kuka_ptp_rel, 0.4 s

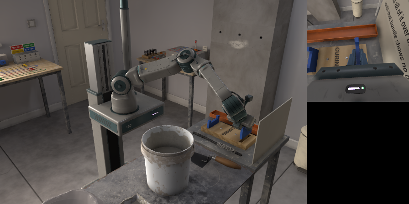R joints -36 65 -57 74 -87 -89 -121, 689 220 933, 2 67 -74, 100 -2 1, 11. Torso joints 510. Base. Camera 1146 -819 1567, -65 63 -42, 70 71 -2

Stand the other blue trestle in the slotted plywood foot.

PTP_REL {A1 0.16, A2 0.31, A3 0.20, A4 0.13, A5 0.15, A6 0.15, A7 -0.43}
GRIP(0.0)
